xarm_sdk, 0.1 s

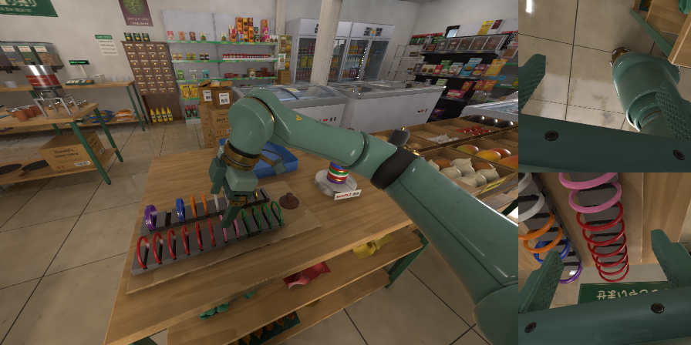R 513 -43 145, 11 38 -92, -99 -6 -14, 87. L 433 379 230, -1 0 -100, 0 -100 0, 110. Base. Head -20 34. Camera 219 -29 421, 78 -28 -56, -34 -94 0
right.set_servo_cartesian([512.9, -42.9, 145.1, -171.3, 21.5, -83.5])
right.set_gripper_position(675)
left.set_servo_cartesian([432.9, 378.7, 229.8, 179.9, 0.4, 0.0])
left.set_gripper_position(850)
base.move(0.0, 0.0, 0.0)
head.move(-19.7, 33.9)

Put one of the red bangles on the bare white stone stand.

right.set_servo_cartesian([520.1, -20.3, 121.5, -171.8, 24.8, -85.0])
left.set_servo_cartesian([432.9, 378.2, 229.8, 179.9, 0.5, 0.0])
base.move(-0.2, 0.0, 0.0)
